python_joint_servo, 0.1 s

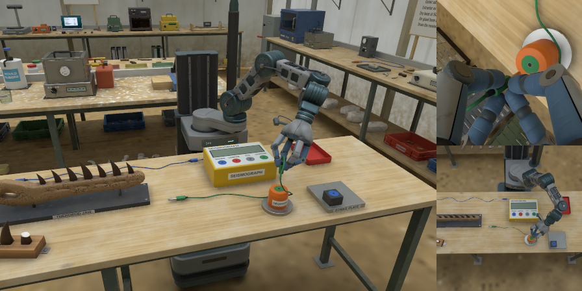R joints -41 12 34 77 61 49 -102, 667 128 161, 31 -49 -82, 30 87 -40, 7, tips 0 -20 156, 12 0 153, 0 6 152, -19 0 156. Torso joints 578. Base. Camera 1512 -336 695, -86 24 -44, 26 97 1
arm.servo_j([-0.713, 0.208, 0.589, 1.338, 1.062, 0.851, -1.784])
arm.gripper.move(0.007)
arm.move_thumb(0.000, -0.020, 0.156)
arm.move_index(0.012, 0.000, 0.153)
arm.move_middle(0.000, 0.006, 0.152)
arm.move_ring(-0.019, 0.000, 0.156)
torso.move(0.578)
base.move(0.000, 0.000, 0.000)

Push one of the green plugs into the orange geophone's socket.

arm.servo_j([-0.718, 0.216, 0.595, 1.368, 1.036, 0.835, -1.744])
arm.gripper.move(0.000)
arm.move_thumb(0.000, -0.016, 0.154)
arm.move_index(0.010, 0.000, 0.152)
arm.move_ring(-0.011, -0.001, 0.152)
